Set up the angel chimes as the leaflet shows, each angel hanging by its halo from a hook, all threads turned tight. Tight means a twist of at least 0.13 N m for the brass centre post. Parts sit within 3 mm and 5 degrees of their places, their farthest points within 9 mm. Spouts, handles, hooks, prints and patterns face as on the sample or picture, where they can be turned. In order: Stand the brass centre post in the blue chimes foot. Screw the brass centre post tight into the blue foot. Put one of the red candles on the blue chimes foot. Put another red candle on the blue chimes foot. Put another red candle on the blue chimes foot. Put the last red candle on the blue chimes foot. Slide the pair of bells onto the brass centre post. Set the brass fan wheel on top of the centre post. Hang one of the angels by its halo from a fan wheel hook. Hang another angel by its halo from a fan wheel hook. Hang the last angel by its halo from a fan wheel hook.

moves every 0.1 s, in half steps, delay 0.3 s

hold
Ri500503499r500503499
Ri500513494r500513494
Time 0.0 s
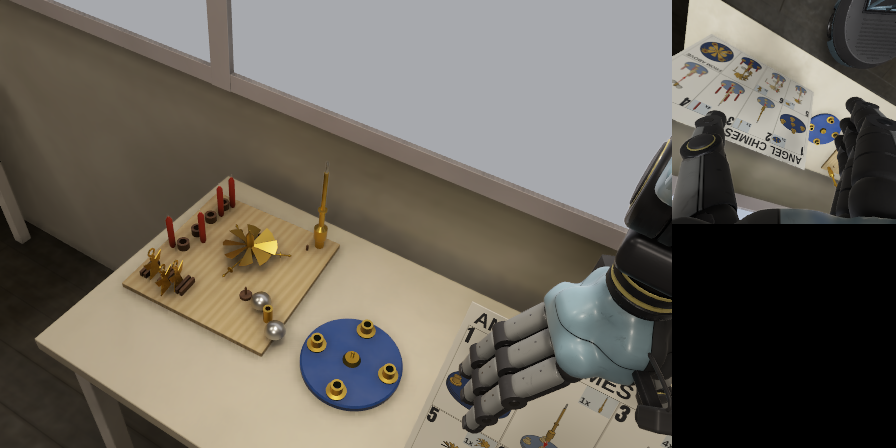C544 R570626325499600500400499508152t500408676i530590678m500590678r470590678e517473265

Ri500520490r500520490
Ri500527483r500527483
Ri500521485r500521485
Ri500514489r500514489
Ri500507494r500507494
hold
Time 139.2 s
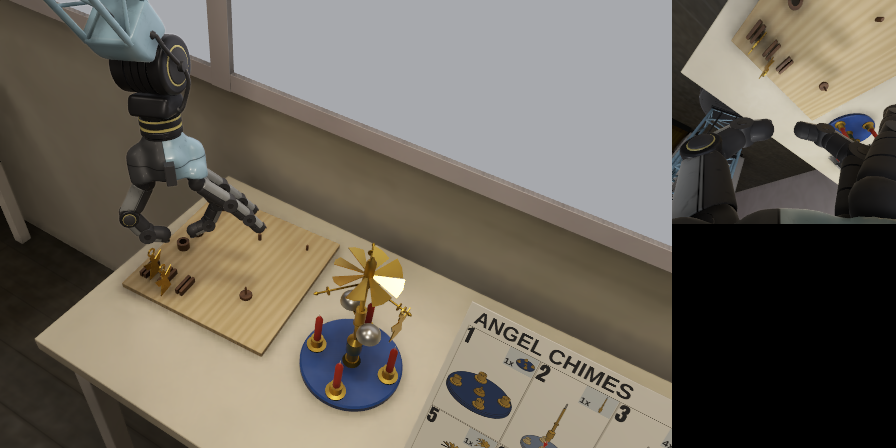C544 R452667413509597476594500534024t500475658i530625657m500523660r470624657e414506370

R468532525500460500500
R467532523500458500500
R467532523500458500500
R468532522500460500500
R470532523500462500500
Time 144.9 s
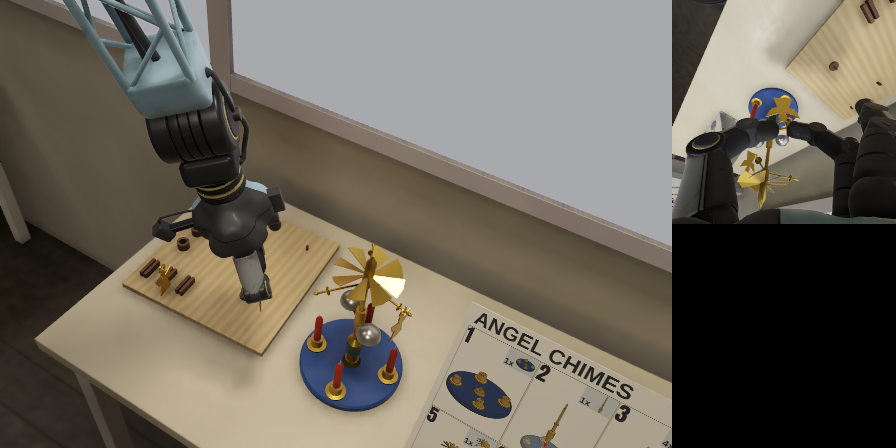C544 R490656385525597506478500597009t500482658i530600674m500514660r470601674e438485342

R524500491
hold
hold
hold
R511500503500498500500
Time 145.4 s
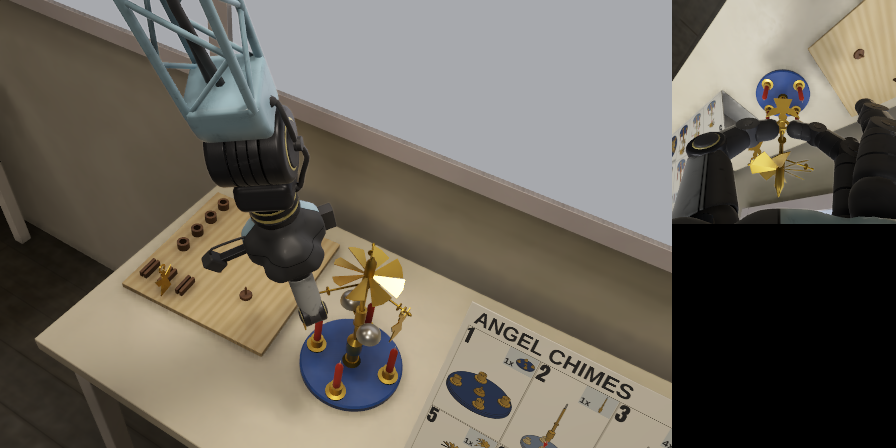C544 R504655378524597509465500594009t500482658i530600674m500514660r470601674e452484333

R521500505500496500500
R524500508
R520500506
R518498507
R517500506
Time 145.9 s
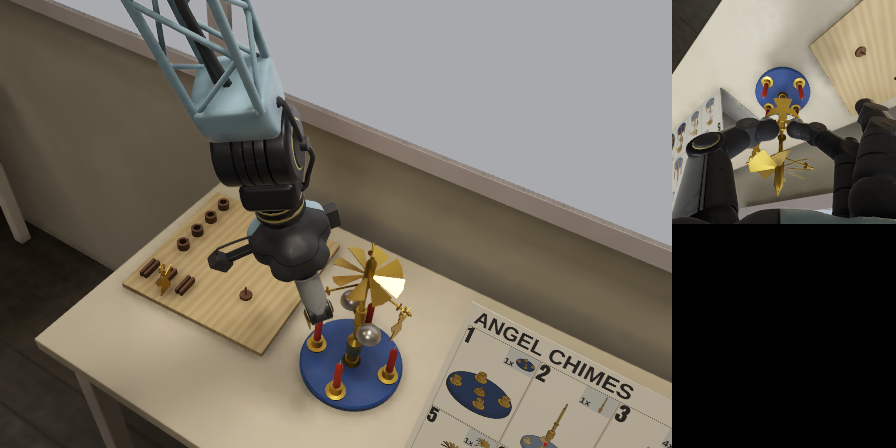C544 R506655379524597509464500593009t500482658i530600674m500514660r470601674e453485332

R514502503
R510506502
R506504500
hold
hold
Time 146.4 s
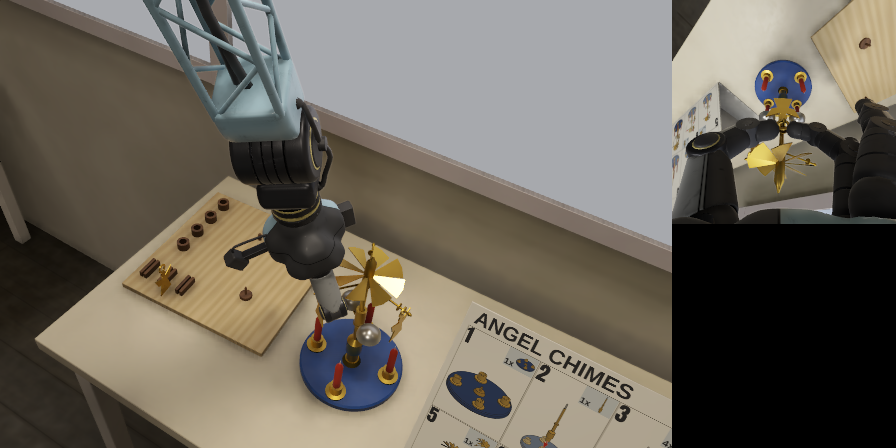C544 R510655380524597509464500593009t500482658i530600674m500514660r470601674e457486331

hold
hold
hold
Rt500502499m500497498
Rt500501500m500499500
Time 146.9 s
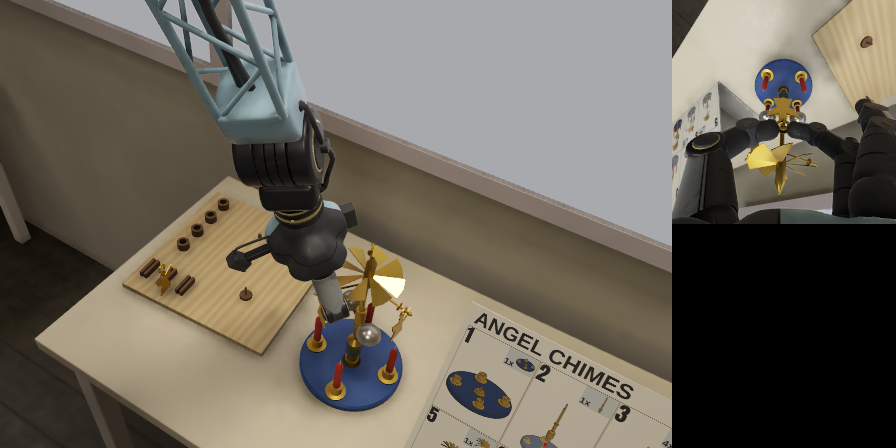C544 R511656380524597509464500593009t500482658i530600674m500514660r470601674e458487331

Rt500499500m500501500
hold
Rt500498500m500501500
Rm500502500
Rt500495500i500503498m500505500r500503498
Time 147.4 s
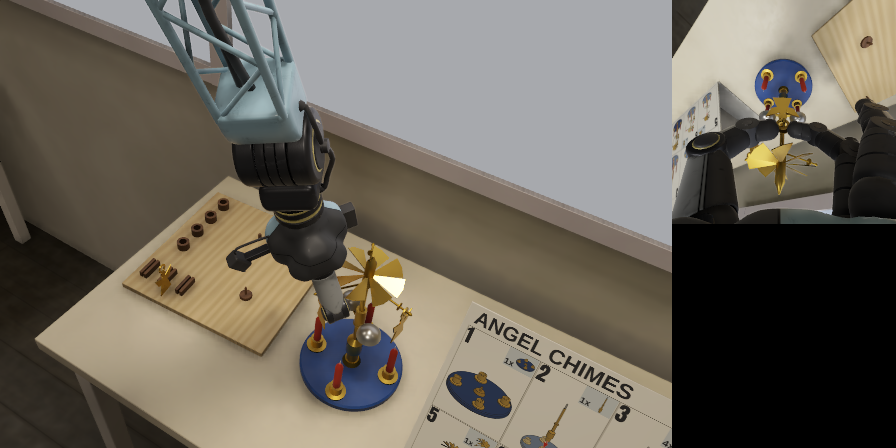C544 R511656380524597509464500593010t500481658i530600674m500514660r470601674e458487331

Rt500494500i500513492m500507500r500512493
Rt500496500i500516490m500506500r500516490
Ri500515490r500515490
Ri500512491r500512491
Ri500508493r500508493
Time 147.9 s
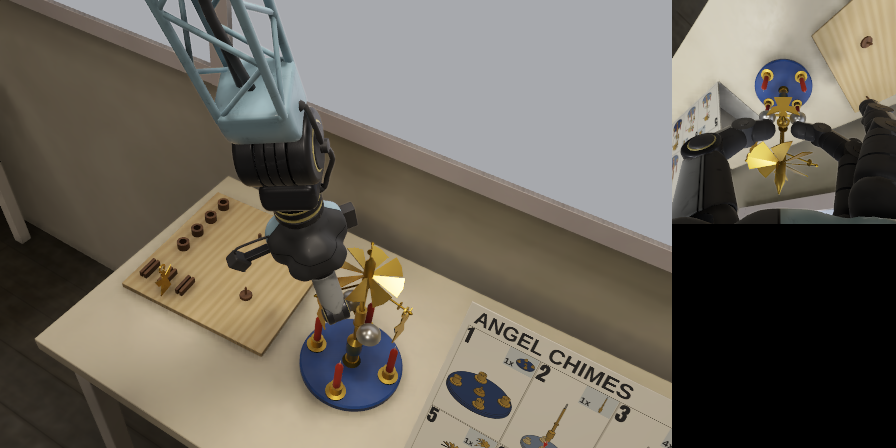C544 R511656380524597509464500593021t500476658i530608669m500520660r470608670e458487331

R500492500i500505495r500505495
R500474500i500503497r500503497
R497458500
R493452504500502500500
R481458510500504500500
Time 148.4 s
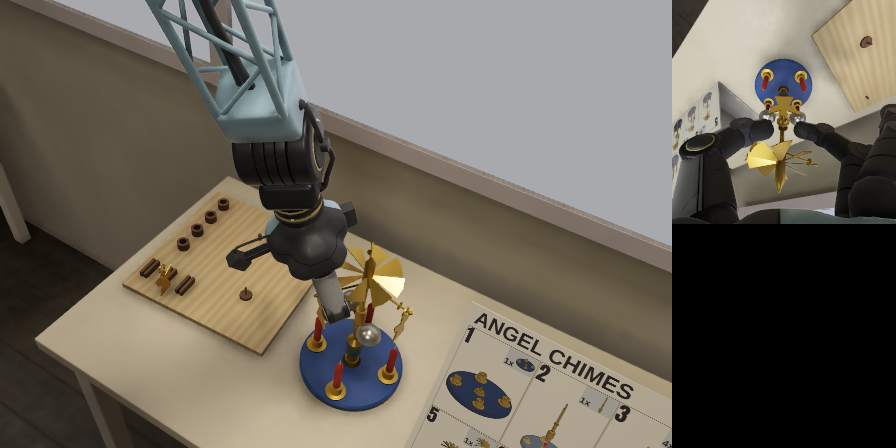C544 R511655380524597509464500593024t500475658i530623658m500522660r470623658e458486331

R464468521500510500500
R443482530499514501500
R426498541500520500500e451498536
R418512545500522500500e445506550
R414524546500522500500
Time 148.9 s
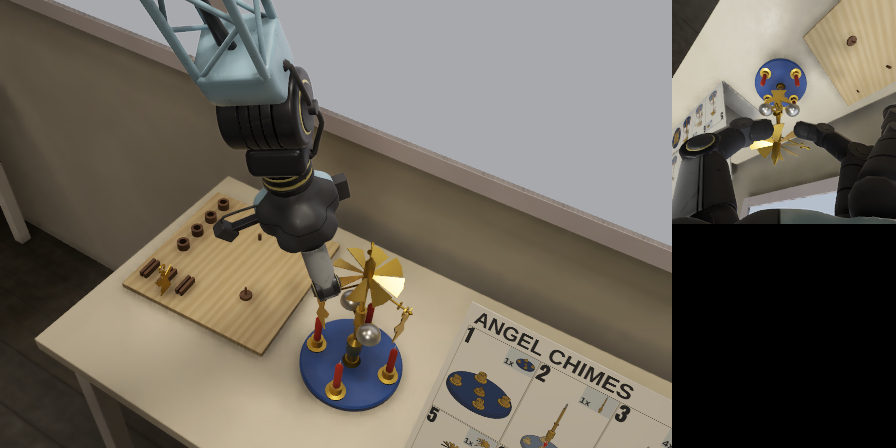C544 R506645382524597508468500595024t500475658i530624657m500522660r470624657e453480326

R411532546500522500500
R410540548500524500500
R410544548500526500500
R411550549500526500500
R413554548500524500500
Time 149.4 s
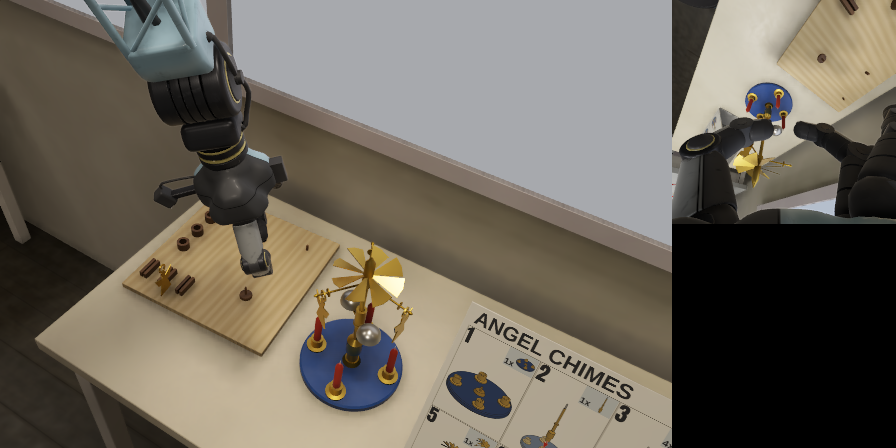C544 R485650394525597503487500599024t500475658i530624657m500522660r470624657e439482338

R416560545500524500500
R420564544500524500500
R420570541500526500500
R423572541500526500500
R429572538500524500500
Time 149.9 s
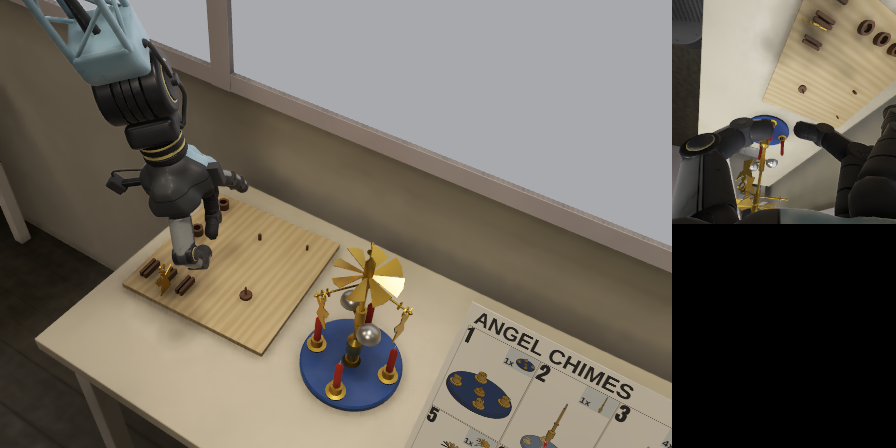C544 R463663405526597497509500600024t500475658i530624657m500522660r470624657e423492356

R434568535500522500500
R449556527501516501500
R461542520503512500500
R480522511503508500500
hold
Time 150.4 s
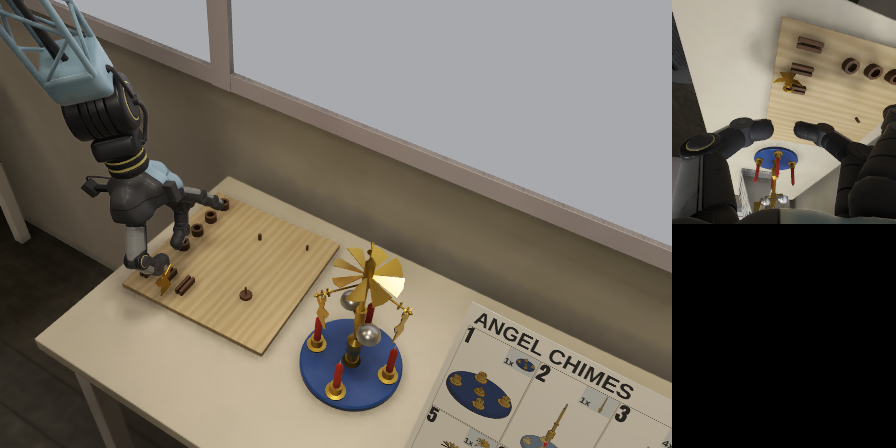C544 R445681415525596491530501595024t500475658i530624657m500522660r470624657e409508372

hold
hold
R500500500
R500502500
R499516501
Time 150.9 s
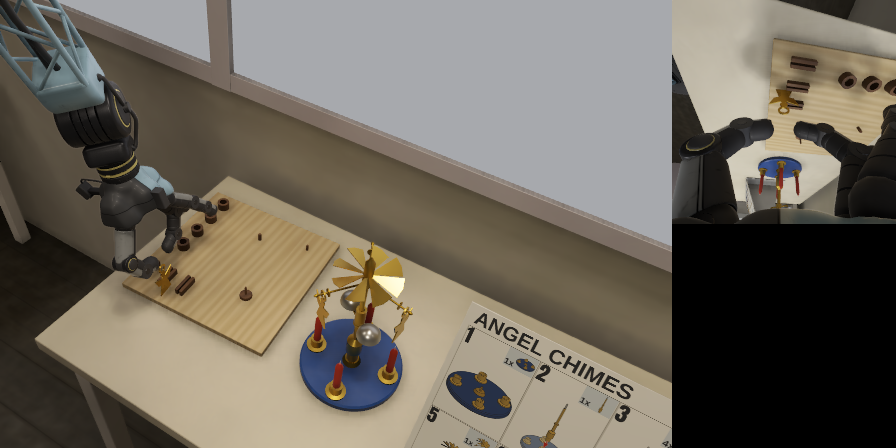C544 R442685417524597491535500594024t500475658i530624657m500522660r470624657e405513376

R500530503500502500500e507526516
R500538503
R501530501
R499518499
R497506500500500500500
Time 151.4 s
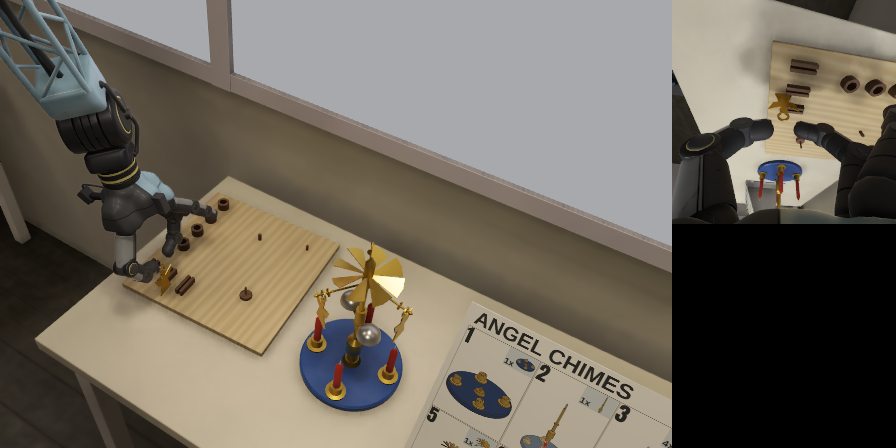C544 R442689417524597491535500594024t500475658i530624657m500522660r470624657e406516377

hold
hold
Rt500503500m500497500
Rt500505500m500495500
Rm500495500
Rt500504500m500495500
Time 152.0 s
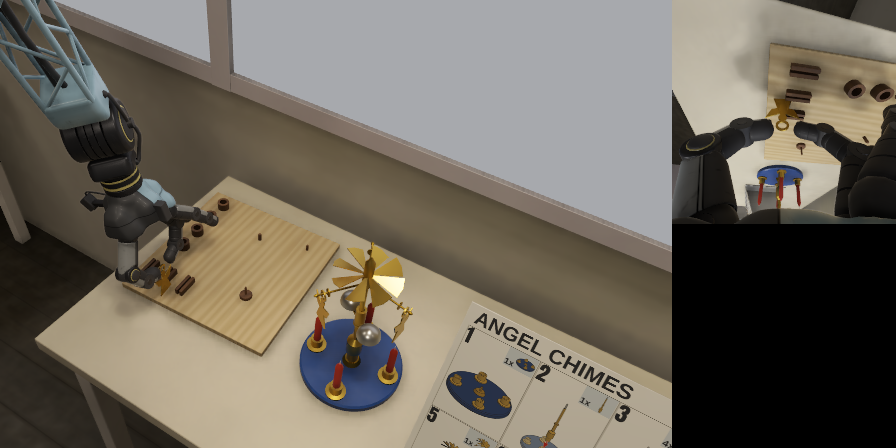C544 R441692417524597491535500594024t500475658i530624657m500522660r470624657e406519379

Rt500503500m500495500
Rt500503500m500495500
Rt500504500m500495500
Rt500500499i500500501m500498498r500500501
Rt500501498i500496503m500496497r500496503
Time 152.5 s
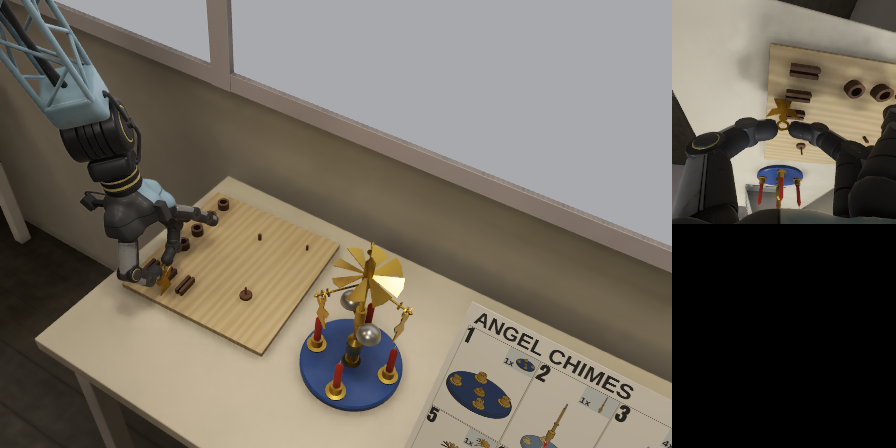C544 R441692417524597491535500594011t500480658i530624657m500515660r470624657e406519379

Ri500493506r500493506
Rt500503498i500493506m500495498r500492506
Rt500503499i500492506r500492506
Ri500492506r500492506
Ri500492505r500492505
Ri500492505r500492505
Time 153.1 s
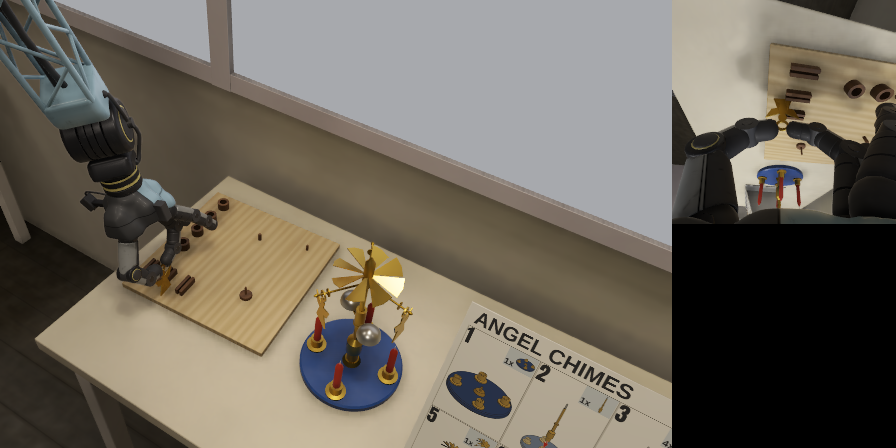C544 R441692417524597491535500594009t500481657i530618662m500513660r470617663e406519379

R500498500i500492505r500492505
R500480500i500493504r500494504
R503458500i500493504r500494504
R513440499500506500500
R527436499500512500500
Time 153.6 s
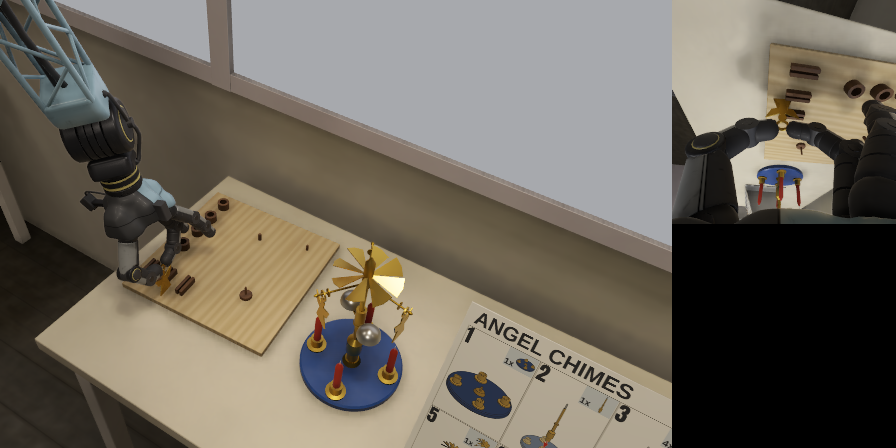C544 R441692417524597491535500594009t500481658i530606671m500513660r470605671e406519379

R551438501500522500500
R574444501500530500500
R589454500499536501500
R596464499499538501500
R598470500500538500500
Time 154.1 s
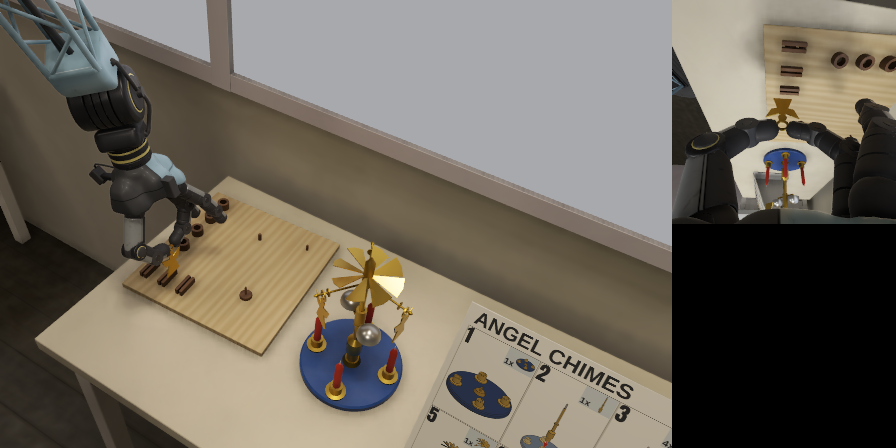C544 R448677417523597489545500589009t500481658i530600674m500513660r470601674e410509373

R598474501499538499500
R598474501499540499500
R598476498500540500500
R596476499501540499500
R596476499501538499500e560518493
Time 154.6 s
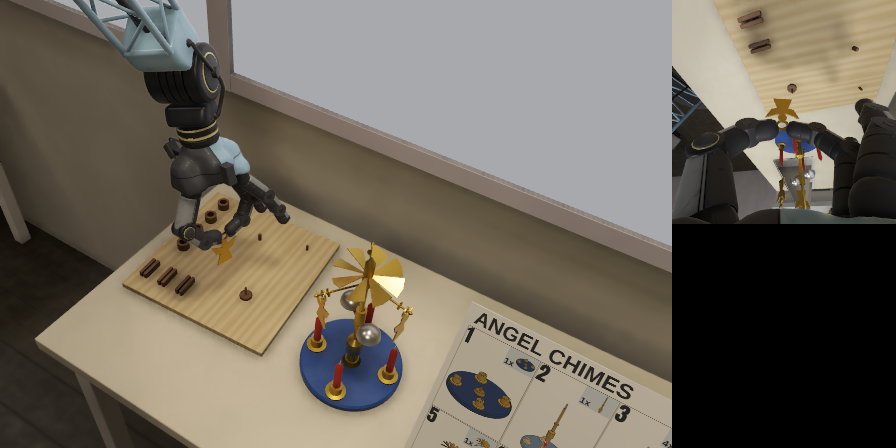C544 R471669417518597481571501570009t500481658i530600674m500513660r470600674e424508370

R596476499500538500500
R598478498500540500500
R598476498500540500500
R593478496500540500500
R593478493500538500500
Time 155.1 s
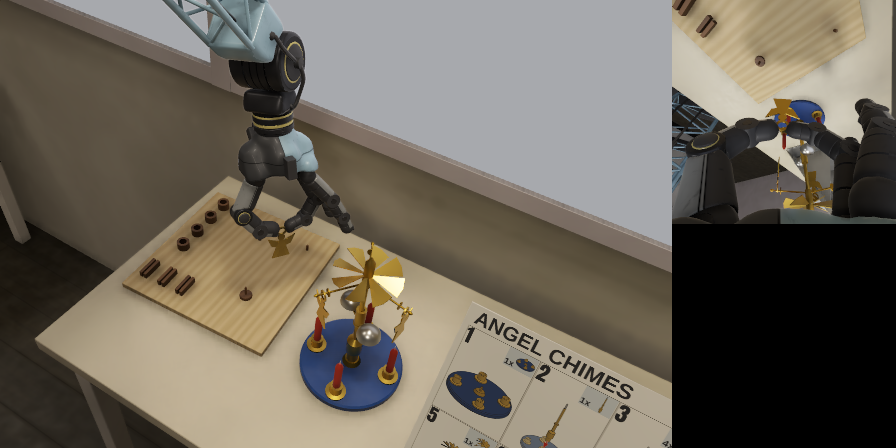C544 R496663417510597476591501542009t500481658i530600674m500513660r470600674e438512368

R592478489501540499500
R584480483501540499500
R574482479501538499500
R559486469500534500500
R543490464500530500500
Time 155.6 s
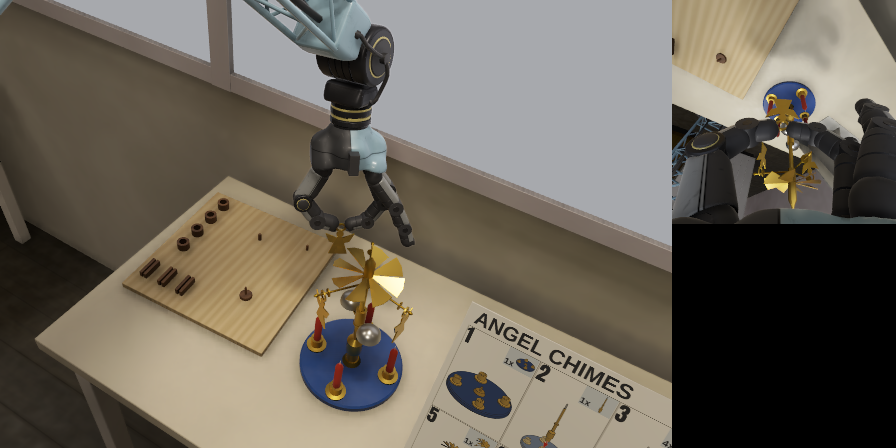C544 R519657415502597474600500508009t500481658i530600674m500513660r470600674e452519367

R523494475500520500500
hold
hold
R497500500
hold
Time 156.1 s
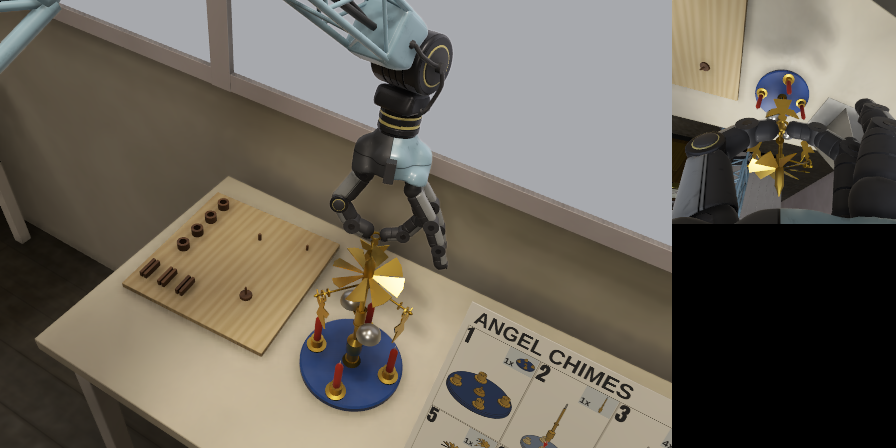C544 R530655409495597475599500483009t500481658i530600674m500513660r470600674e460522364

R497498497500498500500
R494498494500492500500
R493498490501490499500
R493498484501492499500
R493500479
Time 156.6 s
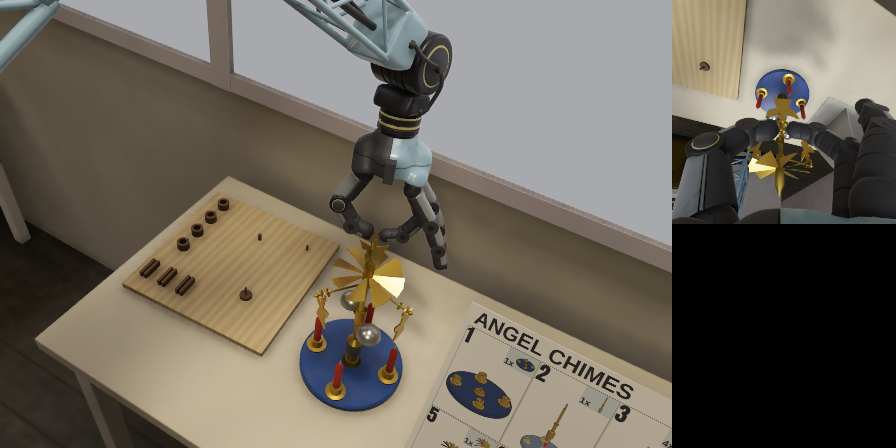C544 R530655409496597475599500484009t500481658i530600674m500513660r470600674e460522364

R496502476
R498502477
R499502484
R499506490
R500510494
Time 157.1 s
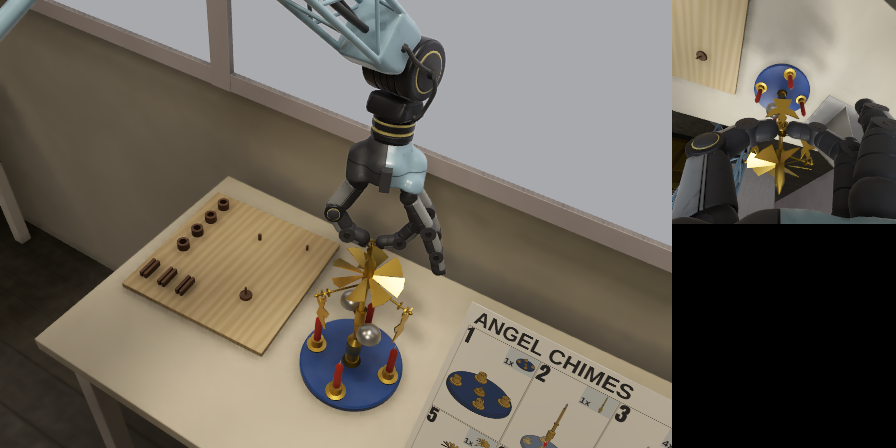C544 R528655404497597475599500489009t500481658i530600674m500513660r470600674e458518362

R500510497
hold
hold
hold
hold
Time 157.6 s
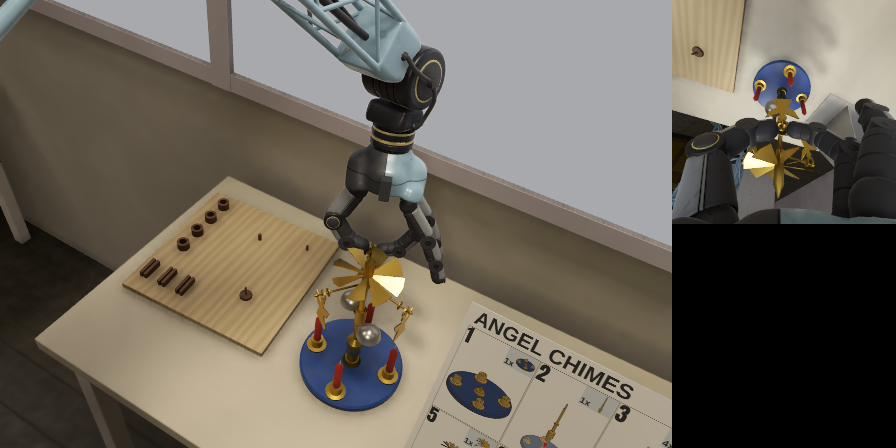C544 R528657402497597475599500489009t500481658i530600674m500513660r470600674e459518362

Rt500502499m500498499
Rt500501500m500499500
Rt500499500m500501500
hold
Rt500498500m500501500
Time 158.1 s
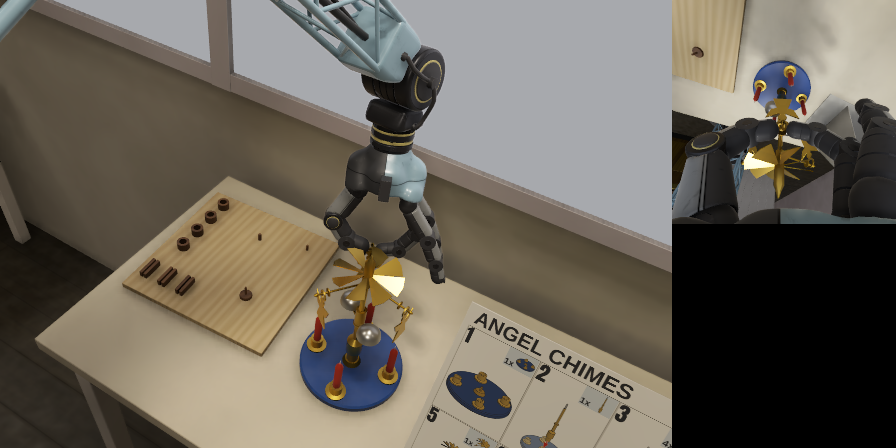C544 R528657402497597475599500489009t500481658i530600674m500513660r470600674e459518362

Rt500498500m500502500
Rt500495500m500505500
Rt500495500i500512493m500508500r500512493
Rt500497500i500518489r500516490
Ri500518488r500516489
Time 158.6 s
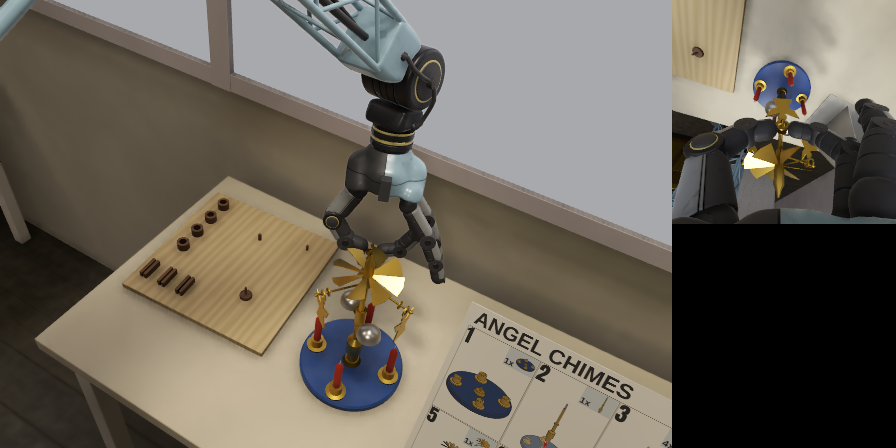C544 R528657402497597475599500489013t500479658i530600674m500515660r470600674e459518362

Ri500513490r500513490
Rr500509493
R501488501i500505496r500506495
R501464504
R505444523r500501499
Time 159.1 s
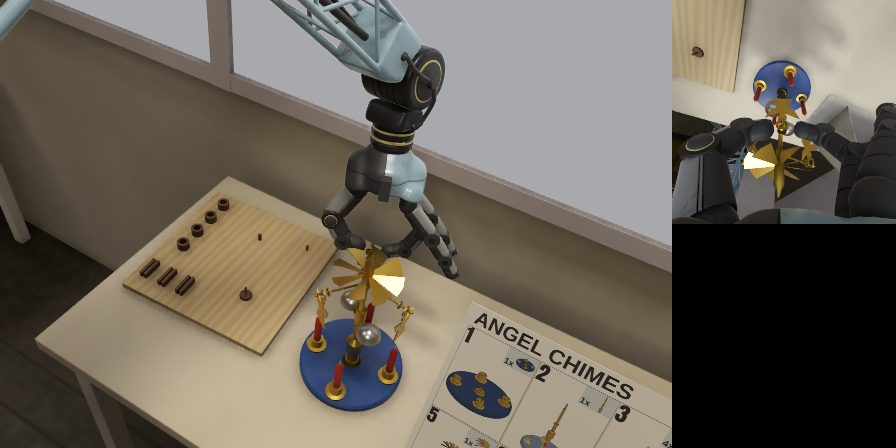C544 R528657402497597475599500489024t500475658i530621660m500523660r470620661e459518362

R509438553r500502498
R513446571
R513460568
R510476545r500503497
R504488521
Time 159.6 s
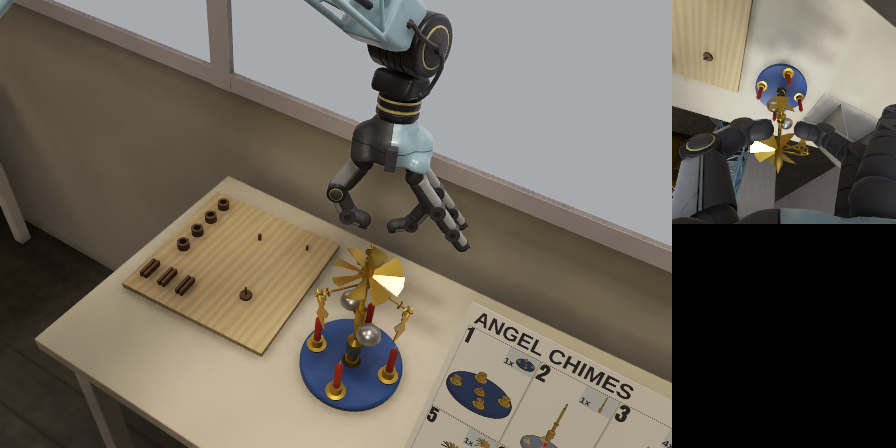C544 R530646409497597475599500489024t500475658i530624657m500523660r470623659e457516361

hold
hold
hold
R499498490500516500500
R498494480500532500500
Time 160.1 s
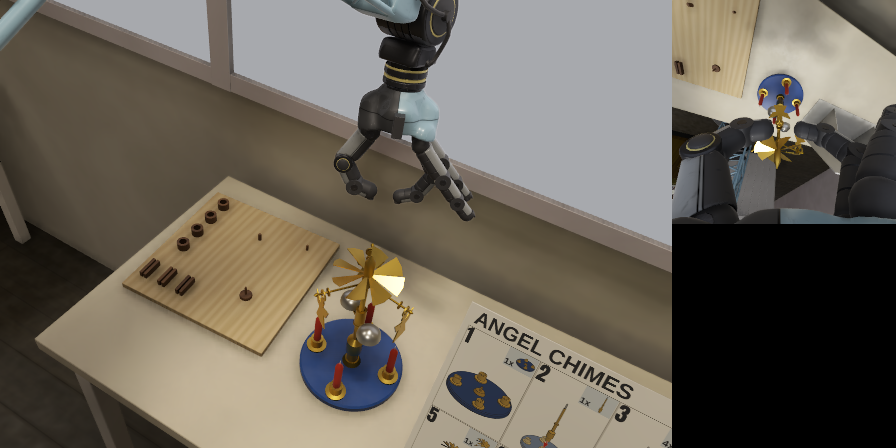C544 R531642417497597475599500489024t500475658i530624657m500523660r470622659e458520364

R498490472500540500500
R499488473501540501500
R498490474500540500500
R498490474500542500500
R495492474500542500500
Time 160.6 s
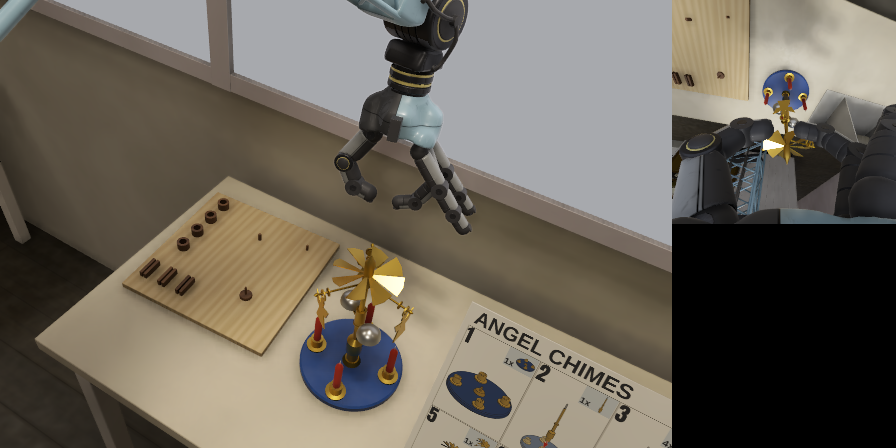C544 R530640413492597476595500469024t500475658i530624657m500523660r470622659e458519363

R496490473500540500500
R498492472500540500500
R498492474500540500500
R499494473501542501500
R499494473501540501500
